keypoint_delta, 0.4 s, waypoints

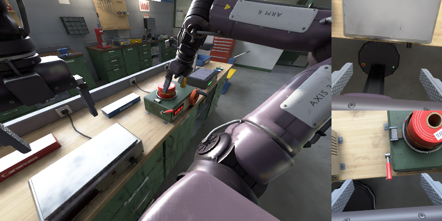R 34 233 469, -27 94 21, 62 0 79, 110. L -213 169 158, 0 100 0, 61 0 79, 110. Camera 518, 0 63 77, 100 0 0

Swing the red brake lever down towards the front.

done
